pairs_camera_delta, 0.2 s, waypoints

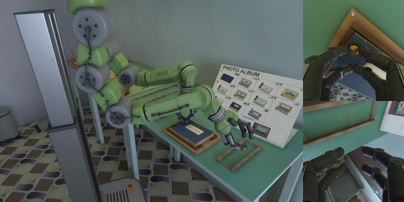R 354 151 766, 71 65 25, 62 -76 21, 30, tips 18 -23 147, 18 22 146, -18 22 146, -18 -23 146. L 173 93 1034, 2 92 38, 94 11 -32, 14, tips 18 15 146, 18 -15 146, -18 -6 143, -18 6 143. Base. Camera 611, -5 -89 -46

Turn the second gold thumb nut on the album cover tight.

R: position x=+0 y=+0 z=+0 rotation rx=-0.1 ry=+0.0 rz=+0.0 grip=+1 thumb thumb_x=+0 thumb_y=+0 thumb_z=+0 index index_x=+0 index_y=+0 index_z=+0 middle middle_x=+0 middle_y=+0 middle_z=+0 ring ring_x=+0 ring_y=+0 ring_z=+0 | L: position x=-6 y=-3 z=+5 rotation rx=+1.5 ry=+25.3 rz=+13.0 grip=-14 thumb thumb_x=+0 thumb_y=-10 thumb_z=-4 index index_x=+0 index_y=+16 index_z=-7 middle middle_x=+0 middle_y=+7 middle_z=-3 ring ring_x=+0 ring_y=-7 ring_z=-3 | base forward=+0 left=+0 turn_left=+0.0
